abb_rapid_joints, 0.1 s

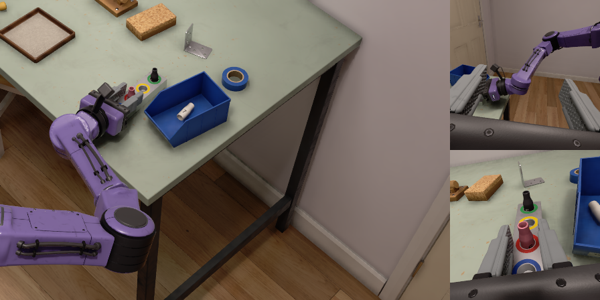R joints 66 46 85 106 -34 67 82, 637 -141 41, 97 8 -24, 8 -100 0, 34. L joints 143 75 36 121 26 -59 91, 422 127 290, 1 -100 -7, -99 0 -13, 94. Torso joints 772. Camera -236 -857 1276, 56 29 -78, 58 -81 11
T_ROB_R: MoveAbsJ [66.0,45.7,85.2,106.0,-34.5,67.2,81.7], vmax, fine, tool0;
T_ROB_R: g_MoveTo 33.9;
T_ROB_L: MoveAbsJ [143.1,75.2,35.9,121.0,26.1,-58.6,91.2], vmax, fine, tool0;
T_ROB_L: g_MoveTo 94.0;
Set_torso [771.9];

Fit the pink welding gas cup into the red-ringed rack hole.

T_ROB_R: MoveAbsJ [66.1,45.8,85.3,106.2,-34.4,67.3,81.6], vmax, fine, tool0;
